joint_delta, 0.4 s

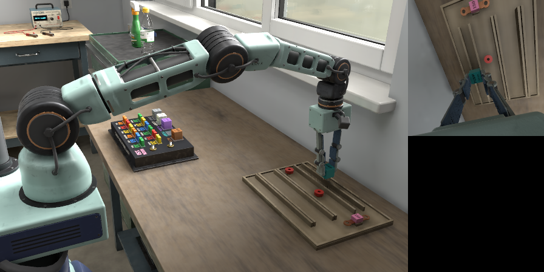R joints 5 70 21 41 -23 68 -80, 740 14 81, 8 -2 -100, -100 1 -8, 28. Torso joints 370. Base. Camera -15 -785 645, 39 82 -41, 91 -42 0

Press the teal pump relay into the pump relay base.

R476398504618510495561472 B500500500
